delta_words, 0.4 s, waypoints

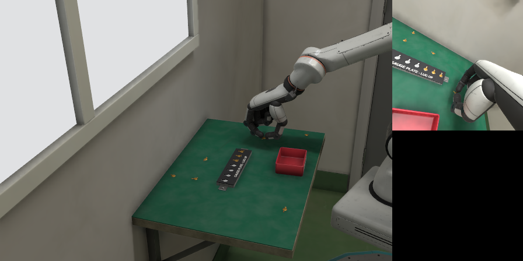R 187 732 1333, 1 100 -1, -83 1 56, 0, tips 24 54 155, 26 79 156, 9 64 90, -15 60 80, -31 59 73. Camera 767, -2 46 89, 100 4 0

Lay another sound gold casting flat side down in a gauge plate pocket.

R left 24 up 1 near 28 cw 16 open 1t501505498i501496498m500500500r500500500l501500500
